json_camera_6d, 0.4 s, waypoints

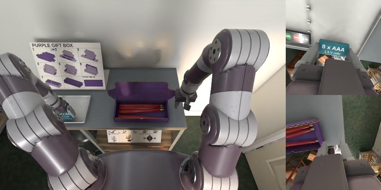R 204 57 758, -1 57 82, 100 0 1, 40. L -442 113 802, 0 57 82, 100 -1 1, 85. Base. Head 0 55. Camera 771, 0 -57 -82
{"right": {"position": [0.204, 0.057, 0.758], "rotation": [-0.002, -0.823, 0.568, 1.000, 0.003, 0.008], "gripper": 0.040}, "left": {"position": [-0.442, 0.113, 0.802], "rotation": [-0.014, -0.822, 0.569, 1.000, -0.010, 0.010], "gripper": 0.085}, "base": [0.000, 0.000, 0.000], "head": [0.001, 0.960]}

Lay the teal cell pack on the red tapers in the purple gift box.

{"right": {"position": [0.205, 0.057, 0.758], "rotation": [-0.002, -0.823, 0.568, 1.000, 0.004, 0.009], "gripper": 0.041}, "left": {"position": [-0.351, 0.087, 0.767], "rotation": [-0.006, -0.822, 0.570, 1.000, -0.004, 0.005], "gripper": 0.078}, "base": [0.000, 0.000, 0.000], "head": [0.001, 0.962]}
